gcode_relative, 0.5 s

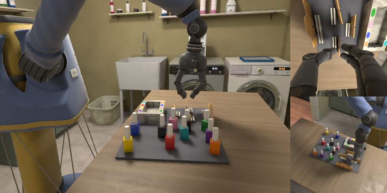R 703 -301 90, -9 4 -100, -97 23 10, 12, tips 0 -18 176, 15 17 178, -15 16 178. Base. Camera 506 -1176 348, 1 96 -29, 100 -2 -3

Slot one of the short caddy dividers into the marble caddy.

G91 G1 X0.3 Y0.7 Z-11.5 A-0.2 B0.1 C0.5 S12.4
